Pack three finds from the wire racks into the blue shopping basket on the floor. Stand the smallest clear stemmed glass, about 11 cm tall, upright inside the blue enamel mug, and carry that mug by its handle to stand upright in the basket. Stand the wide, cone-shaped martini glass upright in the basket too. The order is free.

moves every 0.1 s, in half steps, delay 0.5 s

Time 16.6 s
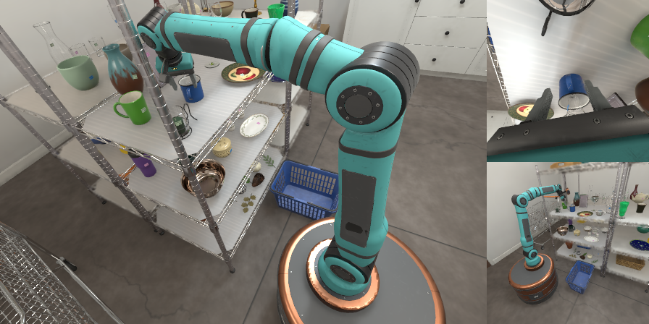C547 R437603441498593538400500494063

R500560524
R499552518
R498540514
R499524508
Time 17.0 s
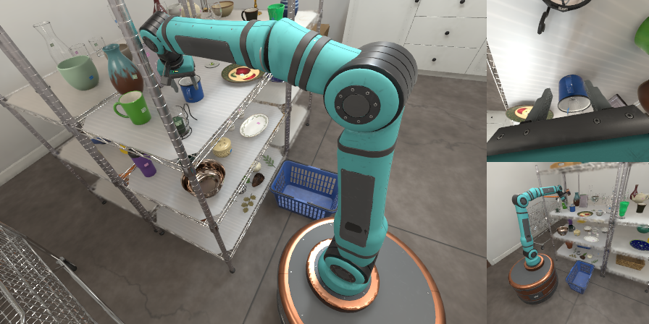C547 R436609443498593538400500494063

hold
hold
hold
R502498498500500500460
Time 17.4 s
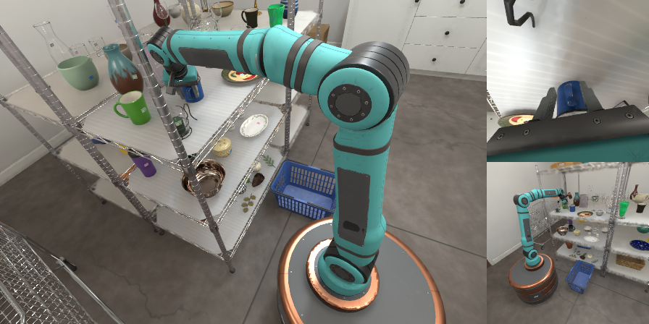C547 R436618447498593538400500495046

R502498498500500500460
R502498498500500500460
R502498498500500500476
hold
hold
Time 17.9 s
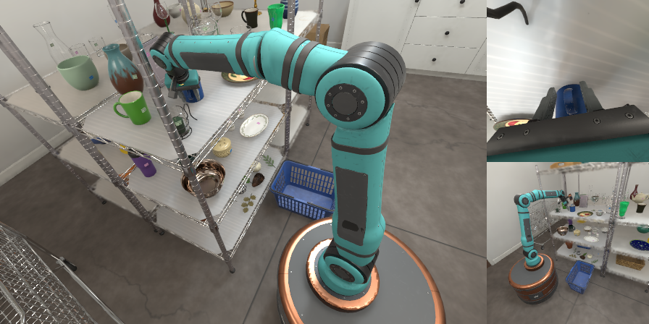C547 R436621448498593538400500495046

R502494500
R502478500
R502458500
R502438498
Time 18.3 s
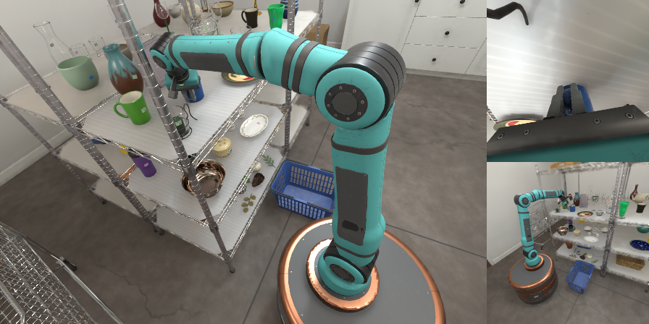C547 R436621448498593538400500495013

R502428498
R508428497502502500500
R518434497502504500500
R542448497502512500500
R566464494502518500500
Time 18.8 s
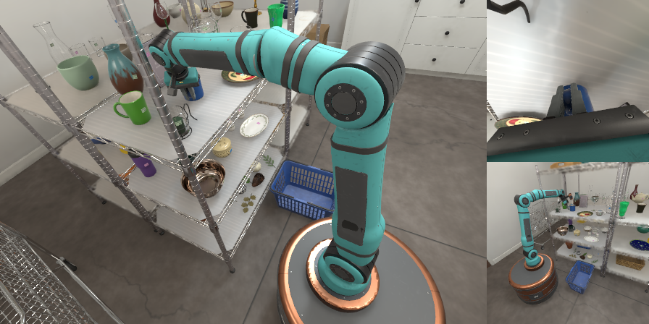C547 R436615448498593537400500495013

R596478493500526500500
R621488493500532500500
R639494492500536500500
R649498492502540500500
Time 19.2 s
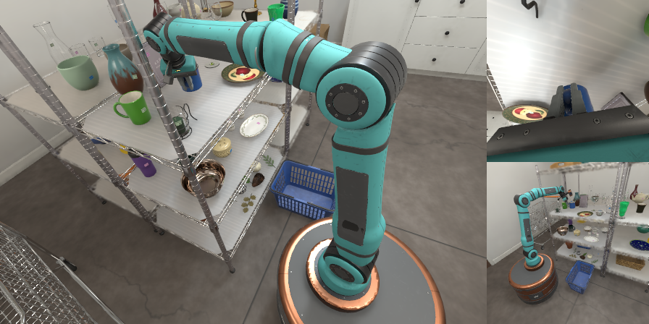C547 R439606448500593537400500498013

R651506492502540500500
R653514493502542500500
R651524494502542498500
R650534496502542498500
